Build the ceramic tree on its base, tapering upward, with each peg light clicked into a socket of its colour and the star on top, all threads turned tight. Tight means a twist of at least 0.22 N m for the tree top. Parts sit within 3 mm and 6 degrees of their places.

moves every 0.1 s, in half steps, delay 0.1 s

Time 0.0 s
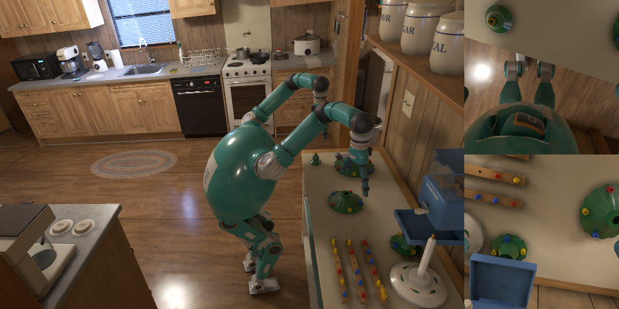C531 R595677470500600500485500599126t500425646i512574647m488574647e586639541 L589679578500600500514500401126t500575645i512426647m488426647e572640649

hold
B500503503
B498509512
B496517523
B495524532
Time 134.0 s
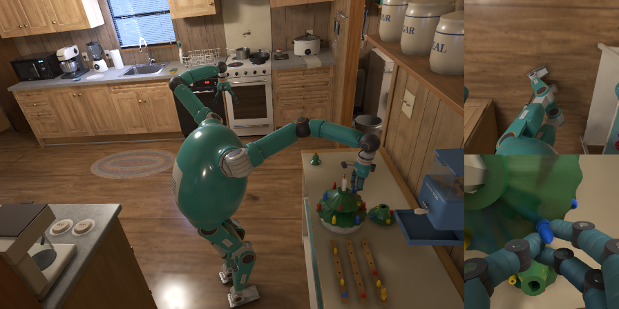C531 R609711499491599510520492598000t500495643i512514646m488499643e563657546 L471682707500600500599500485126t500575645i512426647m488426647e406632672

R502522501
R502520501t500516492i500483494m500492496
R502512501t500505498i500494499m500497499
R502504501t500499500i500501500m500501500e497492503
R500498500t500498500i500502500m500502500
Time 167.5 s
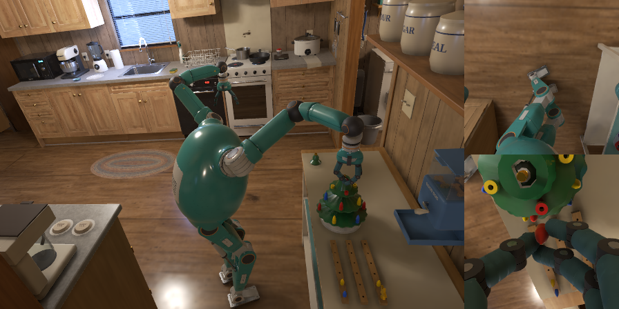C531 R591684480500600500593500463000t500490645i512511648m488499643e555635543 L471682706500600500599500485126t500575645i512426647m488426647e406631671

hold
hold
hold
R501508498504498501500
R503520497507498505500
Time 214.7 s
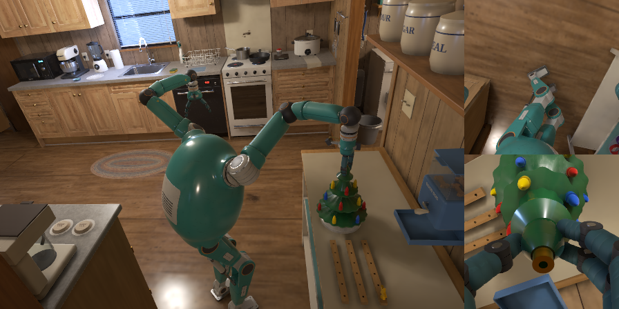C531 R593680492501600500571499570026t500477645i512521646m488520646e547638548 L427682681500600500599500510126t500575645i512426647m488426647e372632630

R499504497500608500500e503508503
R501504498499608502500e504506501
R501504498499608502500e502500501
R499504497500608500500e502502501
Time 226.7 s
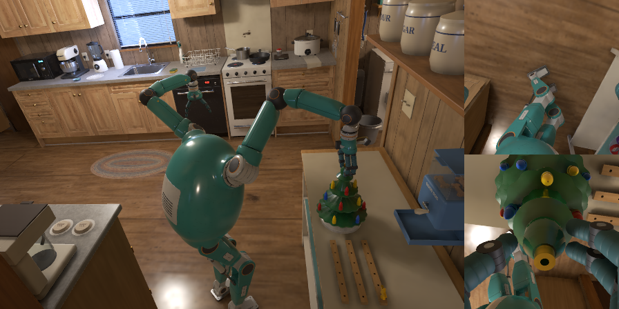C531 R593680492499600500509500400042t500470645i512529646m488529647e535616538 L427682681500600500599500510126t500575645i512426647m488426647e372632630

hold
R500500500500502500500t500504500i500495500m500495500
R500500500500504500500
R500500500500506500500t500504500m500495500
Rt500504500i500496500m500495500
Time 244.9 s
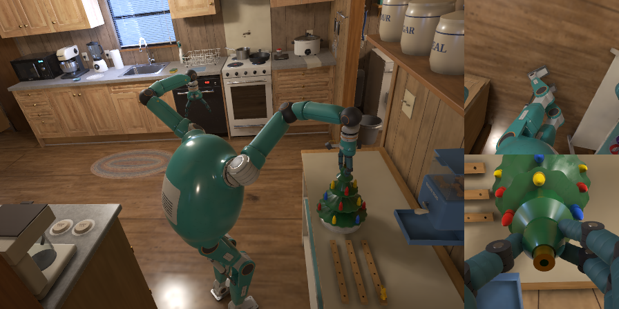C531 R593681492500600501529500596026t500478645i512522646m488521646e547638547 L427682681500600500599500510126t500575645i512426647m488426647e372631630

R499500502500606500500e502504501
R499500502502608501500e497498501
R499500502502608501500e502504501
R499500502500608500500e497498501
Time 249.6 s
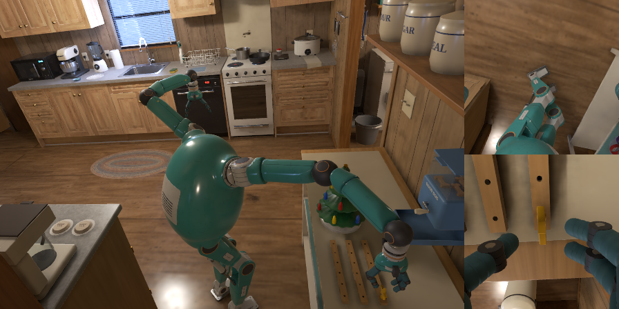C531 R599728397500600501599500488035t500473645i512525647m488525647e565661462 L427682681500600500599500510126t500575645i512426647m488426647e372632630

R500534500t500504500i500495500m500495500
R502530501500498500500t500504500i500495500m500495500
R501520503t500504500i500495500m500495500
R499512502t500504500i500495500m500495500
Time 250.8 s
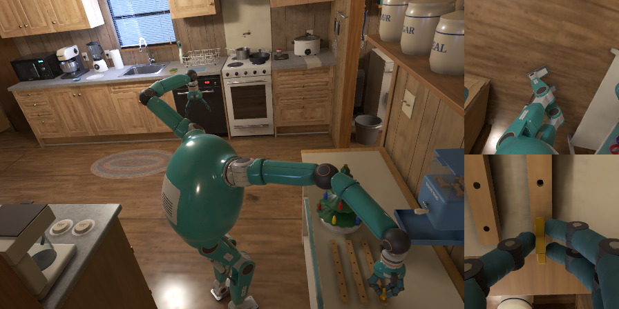C531 R599735397500600501599500490006t500487646i512510647m488510647e566664462 L427682681500600500599500510126t500575645i512426647m488426647e372632630

Rt500512494i500491496m500491496
R500500500t500519489i500485492m500485492
R500488500t500521489i500484492m500484492
R500472500i500483492m500483492
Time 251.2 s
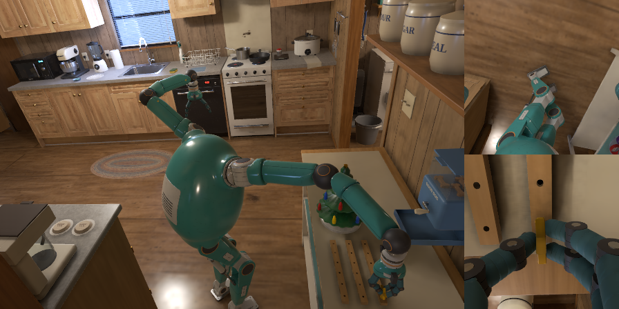C531 R599734397500600501599500490002t500490645i512509646m488509646e566663462 L427682681500600500599500510126t500575645i512426647m488426647e372632630

R500448506
R499430519
R498426546
R498432570e516444577
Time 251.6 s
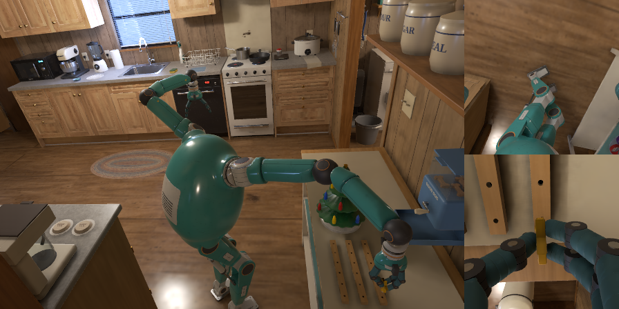C531 R598721402500600501599500490002t500490645i512509646m488509646e567656468 L427682680500600500599500510126t500575645i512426647m488426647e372632630

R496434584e511444590 Le498496499
R496436586
R496438586
R496436586
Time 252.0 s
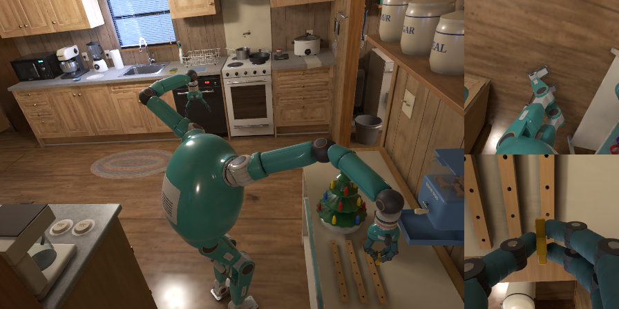C531 R598706420500600500599500490002t500490645i512509646m488509646e569645488 L427682681500600500599500510126t500575645i512426647m488426647e372631630

R496438586
R496438586
R496438586501498503500
R496438586e475468572
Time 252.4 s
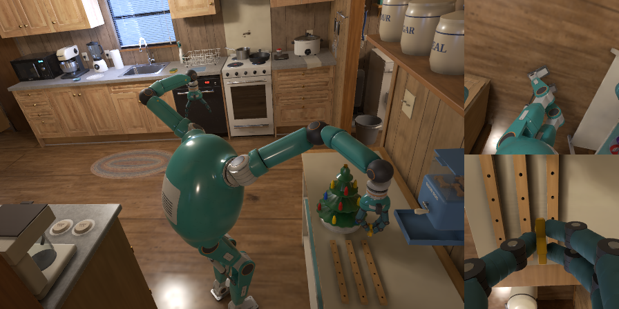C531 R597695436500600500599500490002t500490645i512509646m488509646e566638506 L427682681500600500599500510126t500575645i512426647m488426647e372631630

R496438586
R496438586
R496438584
R496440584
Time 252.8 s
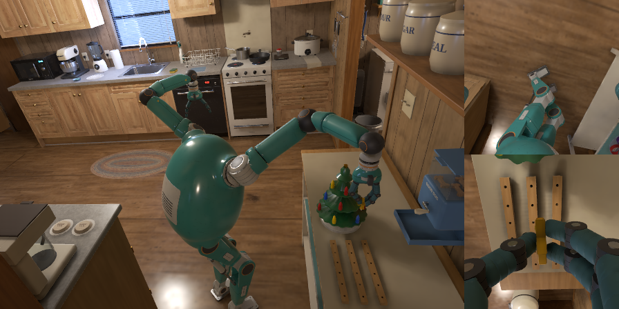C531 R596681455500600500600500491002t500490645i512509646m488509646e560632521 L427682681500600500599500510126t500575645i512426647m488426647e372631630

R498438587
R496438586e454468549
R496438586e443456543
R496438584e449468539
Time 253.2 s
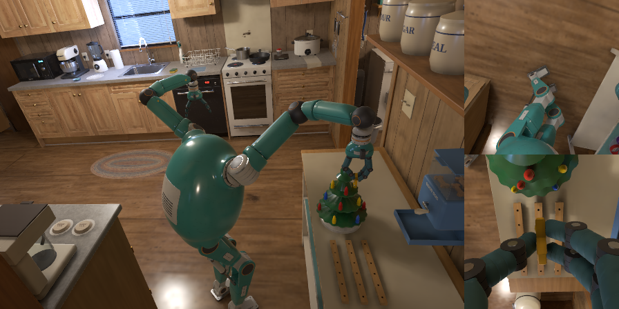C531 R595668474499600500600501491002t500490645i512509646m488509646e550626532 L427682681500600500599500510126t500575645i512426647m488426647e372631630

R497444578e465484532
R498454570e464484527
R499472549e469480514
R498492527e479488509
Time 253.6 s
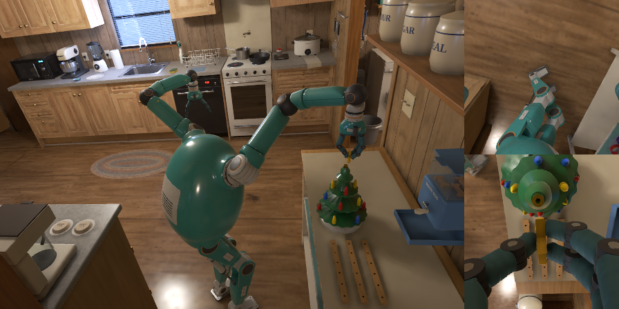C531 R594656490499600500600501491002t500490645i512509646m488509646e542622538 L427682681500600500599500510126t500575645i512426647m488426647e372631630

R500502511e492496504
hold
hold
hold
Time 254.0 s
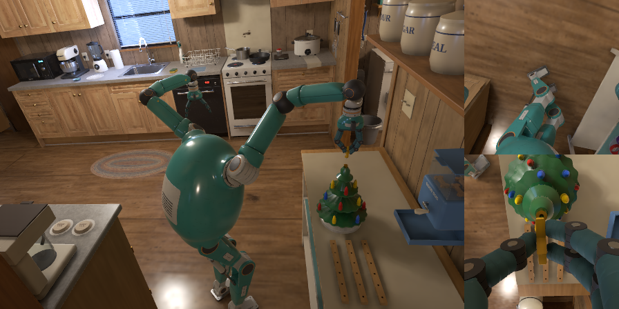C531 R594656492499600500600501491002t500490645i512509646m488509646e541621538 L427682681500600500599500510126t500575645i512426647m488426647e372632630

R498508499500498496500
R498520499498498493500
R500528500
R500532500499500497500
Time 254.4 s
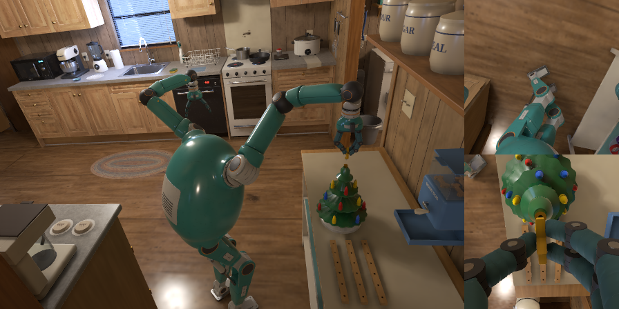C531 R593659492502600500600498492002t500490645i512509646m488509646e540623541 L427682681500600500599500510126t500575645i512426647m488426647e372632630

R500530500
R500524500
R500520500
R500518500
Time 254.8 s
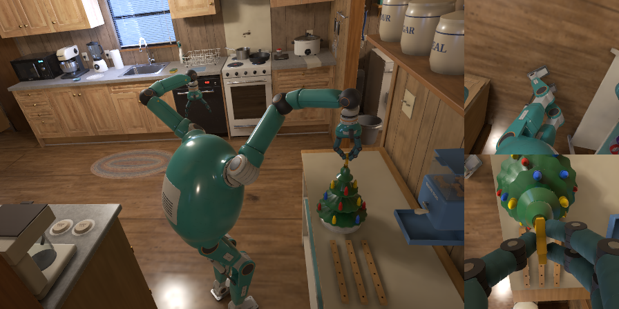C531 R593665492503600499600497492002t500490645i512509646m488509646e541625543 L427682681500600500599500510126t500575645i512426647m488426647e372631630

R500518500
R502524501
hold
hold
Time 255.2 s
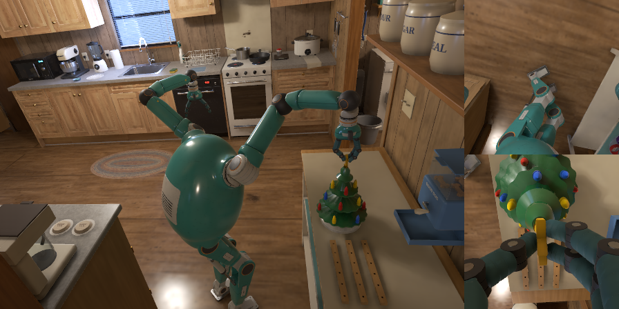C531 R593666492504600499600496492002t500490645i512509646m488509646e541626544 L427682681500600500599500510126t500575645i512426647m488426647e372631630

hold
R501512498t500515493i500487495m500487495e498498499
R500504500t500505498i500496499m500496499e497494497
R500498500t500499500i500501500m500501500
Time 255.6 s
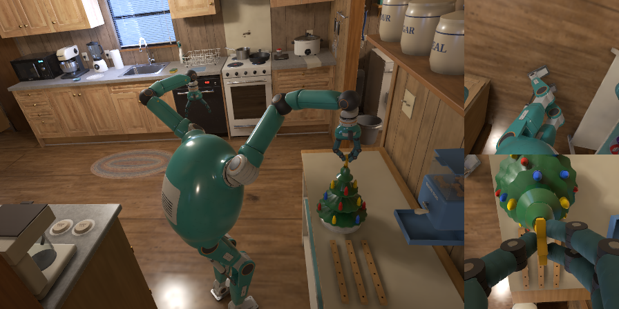C531 R593666492503600499600497492003t500490645i512510646m488509647e540625543 L427682681500600500599500510126t500575645i512426647m488426647e372632630

R500494500t500498500i500502500m500502500
R500478500t500497500i500503500m500503500
R496462500t500497500i500504500m500504500
R471456502t500488500i500511500m500512500
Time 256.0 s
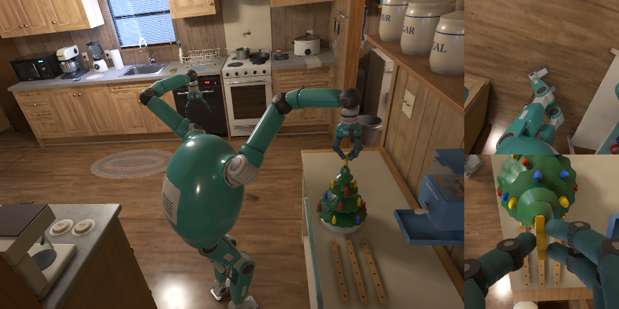C531 R592660492503600499600497492012t500485645i512514647m488514647e540623542 L427682681500600500599500510126t500575645i512426647m488426647e372632630

R447460504501500503500t500480500i500519500m500519500
R421476507i500517500m500517500e450480526
R401496508e439486537
R392506509499500504500i500505500e433494543
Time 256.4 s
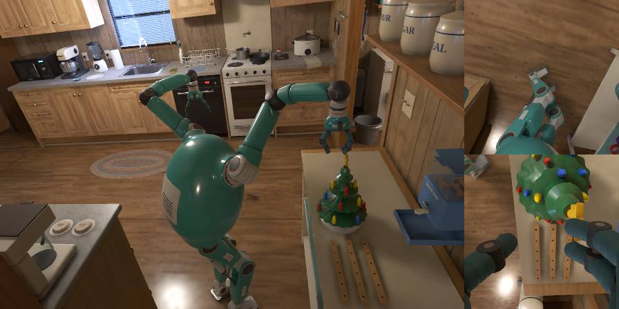C531 R577656493502600500600498492047t500467645i512531647m488531647e530619547 L427682681500600500599500510126t500575645i512426647m488426647e372631630

R397510508e439500539
R403508509500500504500e439498533
R416508507e448500525
R438506505e463502518
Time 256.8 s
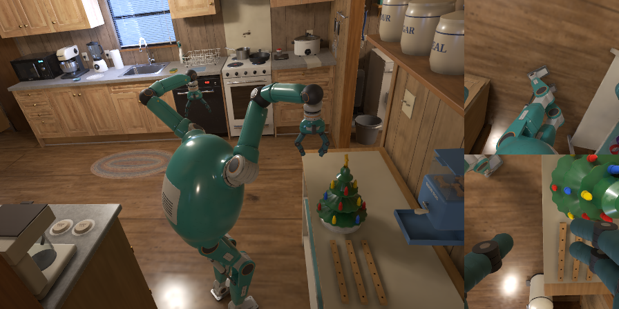C531 R556658495501600500600499492049t500466645i512532647m488533647e516619555 L427682681500600500599500510126t500575645i512426647m488426647e372631630

R463502503e477502511
R482502502
hold
hold
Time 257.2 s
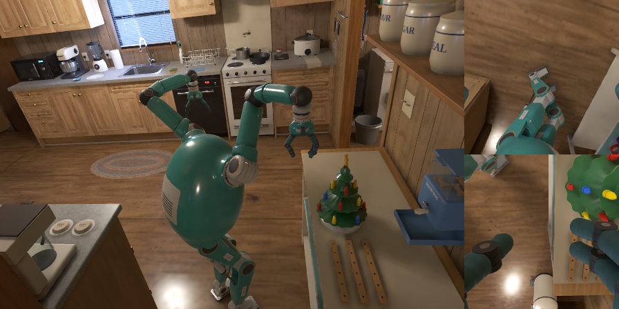C531 R551658495500600500600500492049t500466645i512532647m488533647e513620556 L427682681500600500599500510126t500575645i512426647m488426647e372632630

hold
hold
hold
hold
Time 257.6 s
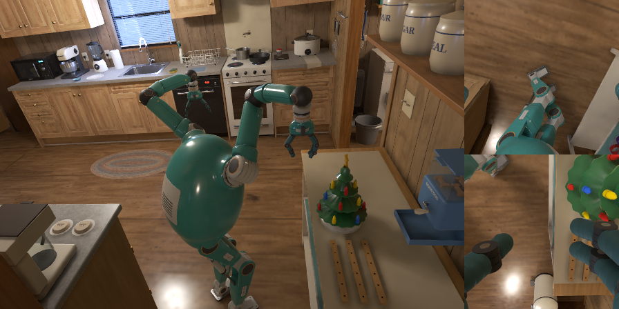C531 R551658495500600500600500492049t500466645i512532647m488533647e513620556 L427682681500600500599500510126t500575645i512426647m488426647e372631630

hold
hold
hold
hold
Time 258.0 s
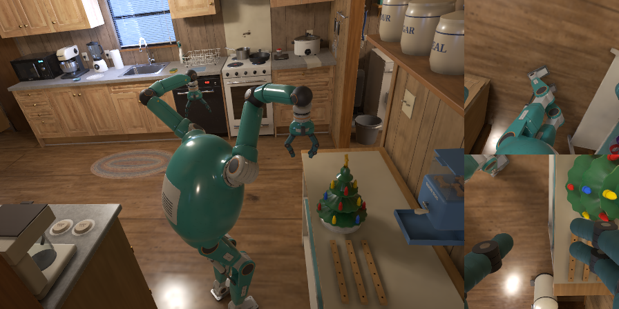C531 R551658495500600500600500492049t500466645i512532647m488533647e513620556 L427682681500600500599500510126t500575645i512426647m488426647e372631630

done
